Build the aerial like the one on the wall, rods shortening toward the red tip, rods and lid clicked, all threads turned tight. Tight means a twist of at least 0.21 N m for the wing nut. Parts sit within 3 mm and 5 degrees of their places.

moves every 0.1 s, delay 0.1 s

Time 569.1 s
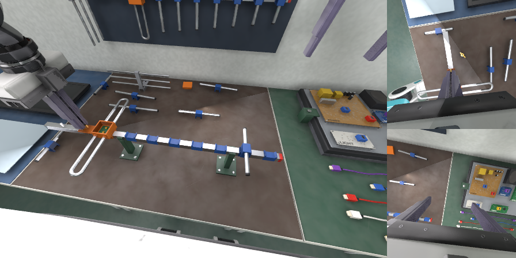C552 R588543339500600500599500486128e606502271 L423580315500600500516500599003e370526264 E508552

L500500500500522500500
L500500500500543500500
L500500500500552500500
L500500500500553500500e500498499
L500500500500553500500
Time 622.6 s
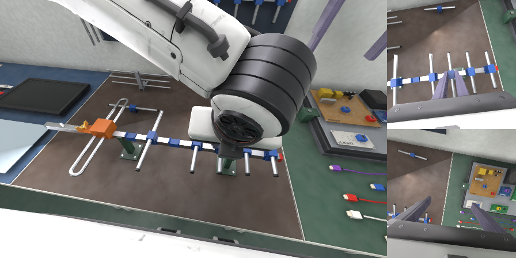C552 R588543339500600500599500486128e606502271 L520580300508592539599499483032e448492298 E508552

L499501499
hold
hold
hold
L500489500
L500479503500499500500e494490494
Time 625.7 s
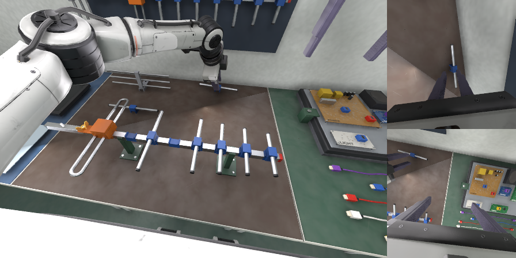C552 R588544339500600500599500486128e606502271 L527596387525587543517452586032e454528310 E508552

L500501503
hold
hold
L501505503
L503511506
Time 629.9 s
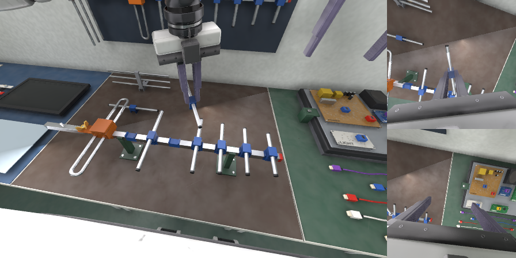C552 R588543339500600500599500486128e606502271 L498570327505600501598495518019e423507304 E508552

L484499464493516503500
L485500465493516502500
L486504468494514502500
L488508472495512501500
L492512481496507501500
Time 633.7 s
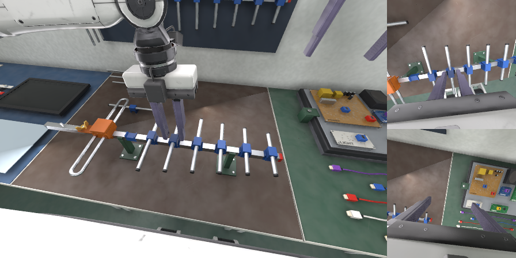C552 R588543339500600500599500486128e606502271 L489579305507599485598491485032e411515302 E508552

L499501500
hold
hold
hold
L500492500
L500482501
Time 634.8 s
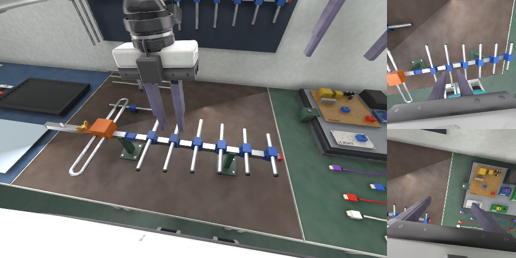C552 R588543339500600500599500486128e606502271 L490567303507599485598491485032e412510301 E508552

hold
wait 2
B497500497
B488500489
B476500478
B464501467
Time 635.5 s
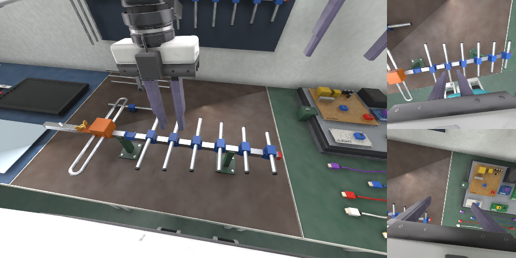C552 R588544339500600500599500486128e606501267 L490567303507599484598491485032e413510299 E508552

R501499498 B454502458
R501499498 B446503450
B440503445
L501499499 B437503443
B438503443
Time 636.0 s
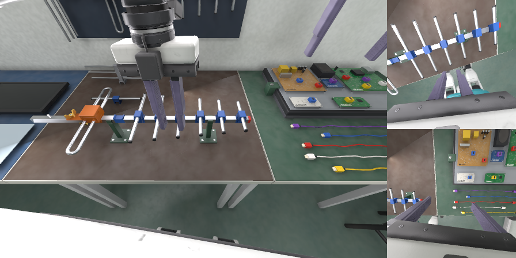C552 R589543339500600500599500486128e607502265 L490567303506599484598491485032e413510299 E508552

B441503445
B445503449
B452502456
B462502464
R499501502 L499501501 B474501475
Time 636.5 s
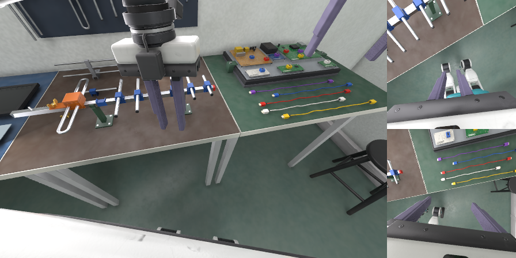C552 R589543339500600501599500486128e607502268 L490567303506599485598491485032e413510301 E508552

B486500486
R499501502 L499501502 B496500498
B501500510
B501500522
R499500501 L499500500 B500500534
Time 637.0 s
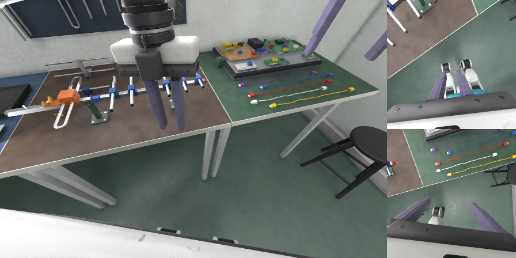C552 R588543339500600500599500486128e605502272 L490567303506599485598491485032e411510300 E508552

B499500544
R498500501 L499500500 B499500553
B500500561
B500500567
L499500500 B500500572
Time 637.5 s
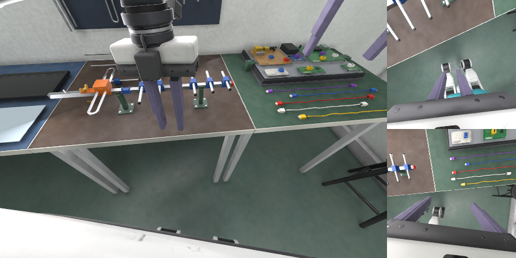C552 R588543340500600500599500486128e604502274 L489567303507599485598491485032e409510298 E508552

B500500575
B500500576
B500500574
R500500500 B500500571
B500500567
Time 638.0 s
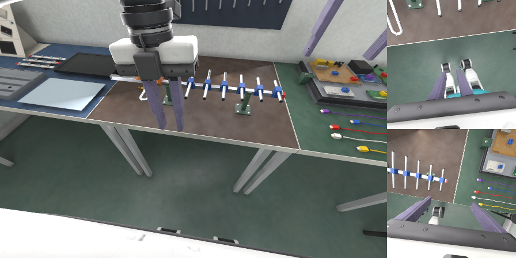C552 R588543340500600500599500486128e604502274 L489567303507599485598491485032e409510298 E508552

B500500560
B500500551
B500500542
R501500499 L501500500 B500500532
B500500520
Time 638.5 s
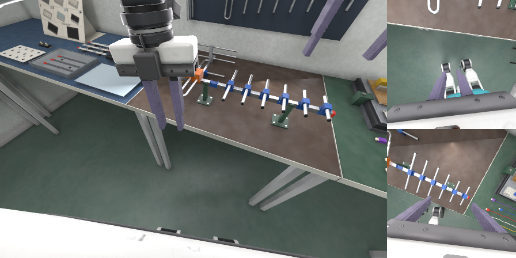C552 R588543340500600500599500486128e605502271 L489567303507599485598491485032e411510301 E508552

L501500500
R502500499 B505500497
L501500500 B516500489
B529500481
R500502503 B541499473
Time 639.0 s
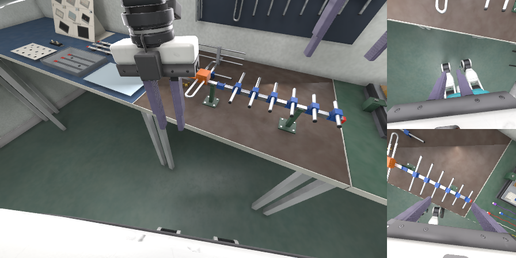C552 R589543339500600501599500486128e607502272 L490567304507599485598491485032e413510304 E508552

B550498467
R501501500 B556498462
B560498459
L501500500 B562498458
B561498459
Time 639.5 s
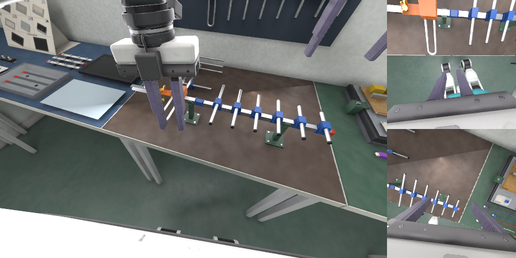C552 R589543339500600500599500486128e608502272 L490567303507599485598491485032e414510306 E508552

R501500500 B558498461
B552498464
B543498470
B533499477
R499499499 B522499485
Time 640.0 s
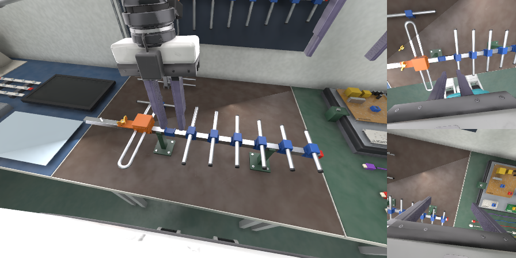C552 R589543339500600500599500486128e607502271 L490567303506599484598491485032e413510303 E508552

R498499500 L498500499 B510500493
hold
L499499499
hold
hold
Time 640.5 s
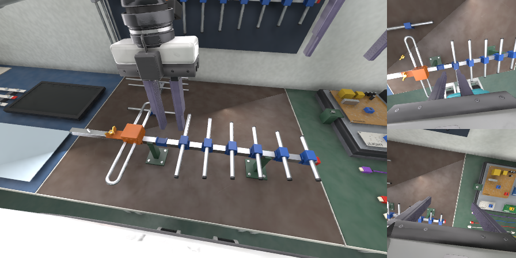C552 R588543340500600500599500486128e606502271 L489567303507599485598491485032e412510301 E508552

hold
hold
L498492507500499500500
L495486515500497501496
L492492524501492502500
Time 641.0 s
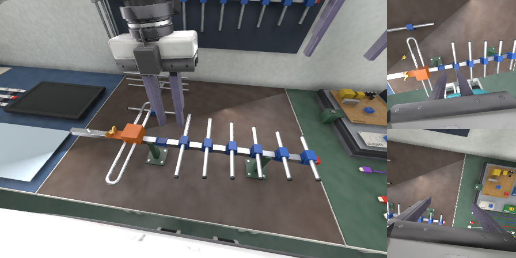C552 R588543339500600500599500486128e606502271 L488564307506599485599492487032e412509300 E508552

L490501530502486504500
L489506532503482505500
L490507532504482504500
L490507532504482504500
L490508531504482504500e502498500
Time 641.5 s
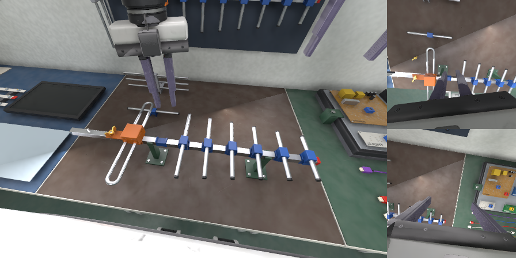C552 R588543339500600500599500486128e606502271 L483566324503600491598499518028e412509301 E508552

L490508531504482503500e504498501
L490507531504482503500e505499502
L490508531504482503500
L490508531504482503500
L490508531505482502500
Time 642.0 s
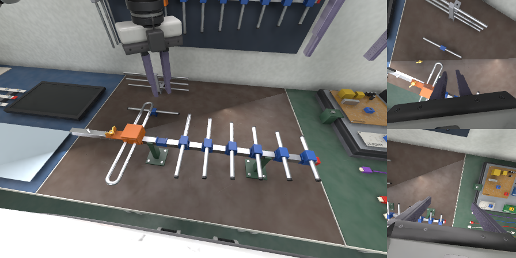C552 R588543339500600500599500486128e606502271 L476571343498600498584502554028e415509302 E508552

L491508531505482502500
L490507531505482502500
L490507531505483502500
L490508531505483501500e509501503
L490508531505482501500
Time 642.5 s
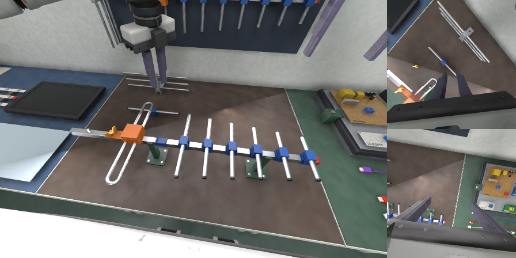C552 R588543339500600500599500486128e606502271 L471575358495600505563500577028e420511304 E508552

L490507531506482501500
L490508531506482501500
L491507531506482500500
L491507531506483500500
L490508530505484500500
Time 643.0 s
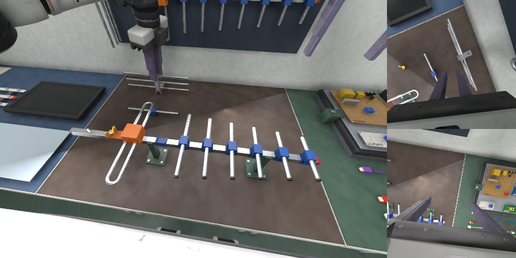C552 R588543339500600500599500486128e606502271 L466579376491599512533492594028e427515307 E508552

L490507529505485500500
L493506524504490500500
L495504518503495500500
L497502510
hold
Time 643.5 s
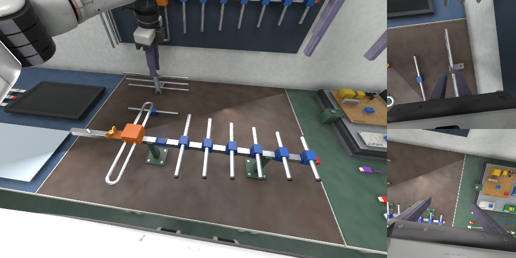C552 R588543339500600500599500486128e606502271 L462582387489598516517486598028e436519309 E508552

hold
hold
L499506501500499501500
L498514502
L498519503
L497519504e502507502
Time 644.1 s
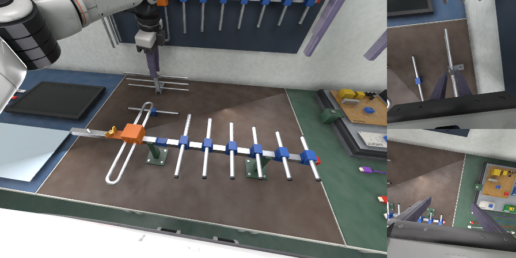C552 R588543339500600500599500486128e606502271 L462586388488598516517486598028e436522310 E508552

L498514502
L500507501
L500503500
hold
hold
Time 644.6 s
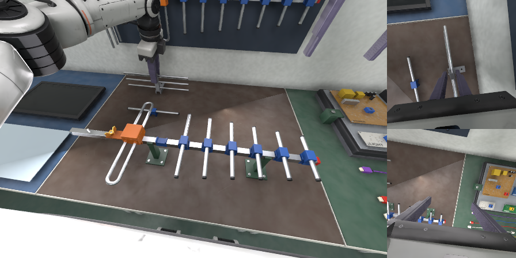C552 R588543339500600500599500486128e606502271 L461591388488598516517486598028e436523310 E508552

L500500500500500500472
hold
hold
hold
hold
hold
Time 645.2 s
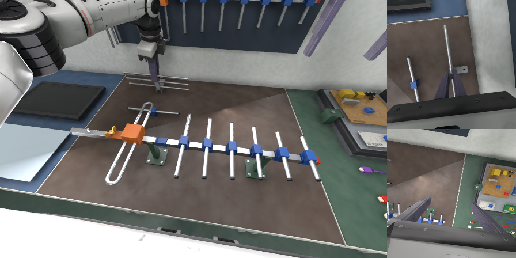C552 R588543339500600500599500486128e606502271 L461591388488598516517486598013e436523310 E508552

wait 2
L499494491
L498487482
L496474480499503500500
L496465481498508500500
L493463482498513501500
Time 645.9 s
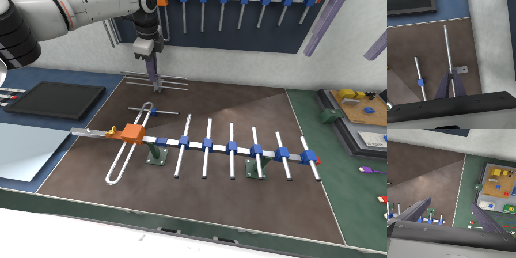C552 R588543339500600500599500486128e606502271 L460583381488598516521487597013e426516307 E508552

L489468481497517501500e479480489
L485475477497518501500
L482481473497518501500
L480485471497519501500
L480487470498519501500
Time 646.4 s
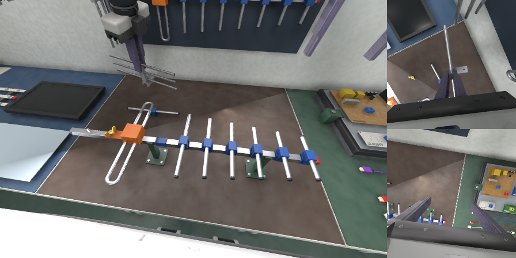C552 R588543339500600500599500486128e606502271 L452568369491598516551491586013e409508299 E508552

L479488470498518502500
L480487470498518502500
L480487470497519501500e472499479
L479488470498519501500e473500478
L479488470498518501500e475501477
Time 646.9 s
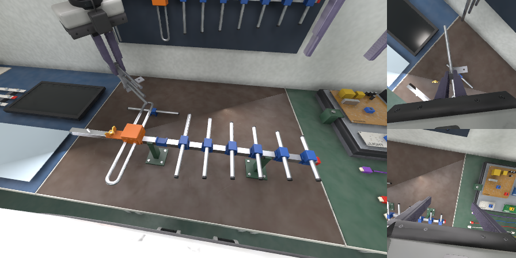C552 R588543339500600500599500486128e606502271 L441561352495599516579495562013e392508287 E508552

L480487470498518501500
L480487470498518502500
L480487470499518502500
L480487470499519501500
L480487470499519501500
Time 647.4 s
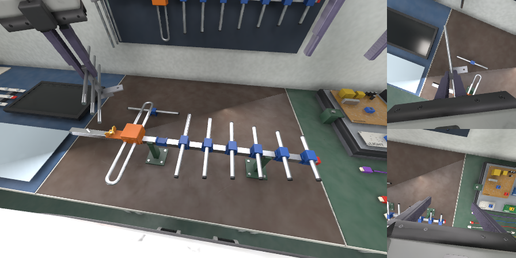C552 R588543339500600500599500486128e606502271 L430554335498599516595497530013e379512274 E508552

L480488470498518501500
L480490470499518501500
L480498471499518501500
L481508472499518502500
L486521480499512501500
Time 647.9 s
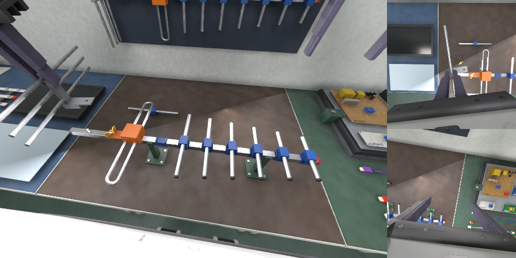C552 R588543339500600500599500486128e606502271 L419551319501599515600499495013e370520261 E508552

L492530489499506500500
L497528496
L500520500
L501510500
hold
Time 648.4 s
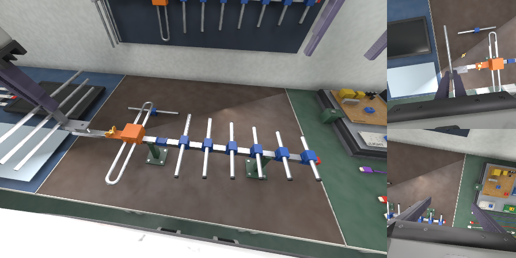C552 R588543339500600500599500486128e606502271 L416564314502599514599500486013e367527255 E508552

hold
hold
L500500501501500501500
L500502501502500501500
L500503501
L500504500
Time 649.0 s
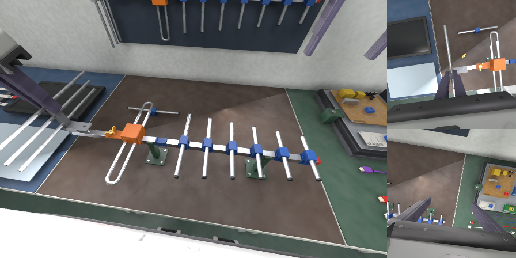C552 R588543339500600500599500486128e606502271 L416564314501599515599501486013e367528255 E508552

L500505500
L500506500
L500507500
L500507500
L500506500
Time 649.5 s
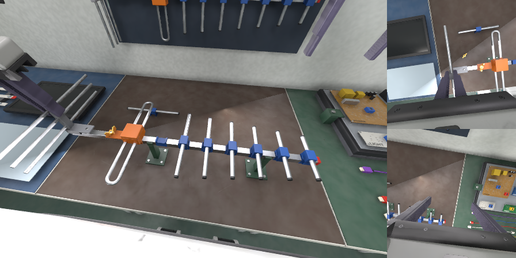C552 R588543339500600500599500486128e606502271 L416567314501599515599501486013e367529254 E508552

L500505500
hold
hold
L500502501500500500514
hold
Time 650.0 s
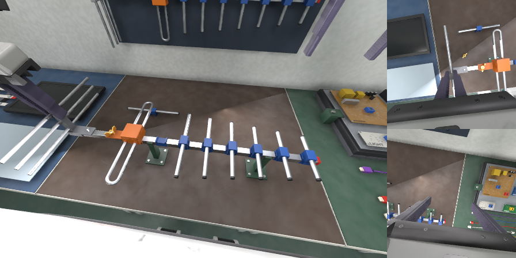C552 R588543340500600500599500486128e606502271 L416569314502599515599500486013e366529253 E508552

hold
hold
hold
hold
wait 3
L500488499
